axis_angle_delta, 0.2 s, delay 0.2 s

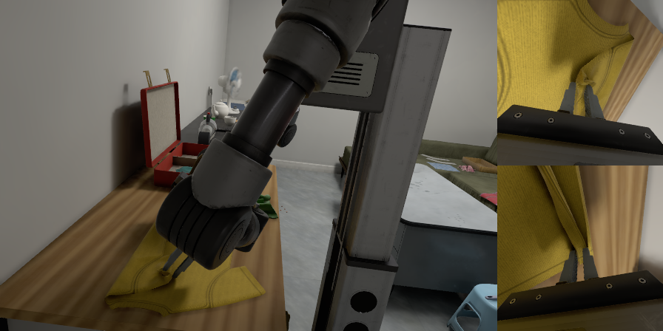R 428 -182 25, 54 0 -84, 84 3 54, 12. L 340 118 25, 54 0 -84, 84 2 54, 18. Base. Camera 154 781 520, 5 -95 -31, -99 -8 10

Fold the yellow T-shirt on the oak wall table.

right position: -1.1 0.0 0.2; rotation: 0.02 1.00 -0.01 6.3; gripper: 1.9
left position: -1.2 -0.2 0.2; rotation: -0.03 1.00 0.01 6.1; gripper: 1.8
base: 0.0 0.0 0.0
